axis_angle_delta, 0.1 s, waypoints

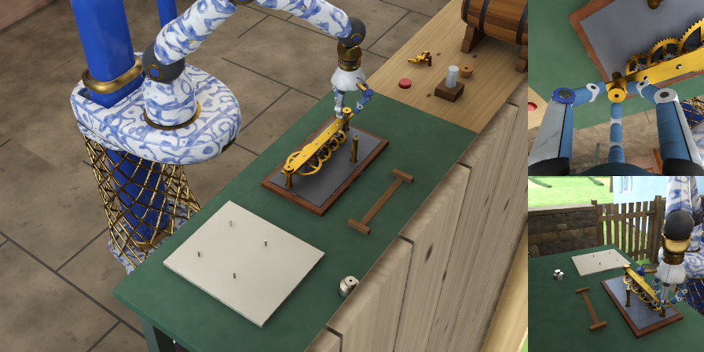R 445 296 911, 0 1 -100, -80 -59 -1, 34, tips 0 -25 147, 22 13 147, -22 13 146. Base. Camera 1177 -971 2094, -45 55 -70, 79 61 -4

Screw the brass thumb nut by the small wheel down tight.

position: 0.0 0.0 0.0; rotation: 0.02 0.15 -0.99 0.3; gripper: 3.4; thumb: 0.0 0.1 0.0; index: 0.0 0.0 0.0; middle: 0.0 -0.1 0.0
base: 0.0 0.0 0.0
